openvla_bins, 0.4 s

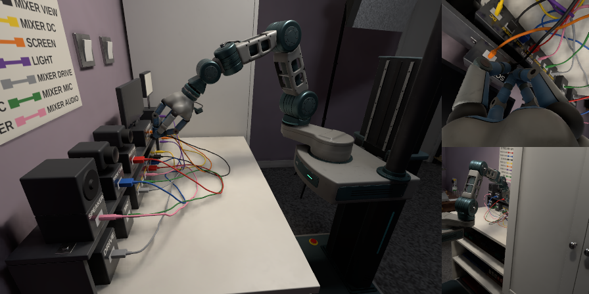R -212 -52 762, -66 73 20, 11 35 -93, 17, tips 0 -26 157, 6 0 157, 0 11 160, -6 0 157. Base. Camera 430, 1 -92 -40

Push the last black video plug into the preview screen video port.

121 128 127 128 128 128 4 128 122 133 136 128 138 128 136 138 120 128 138 128 128 128
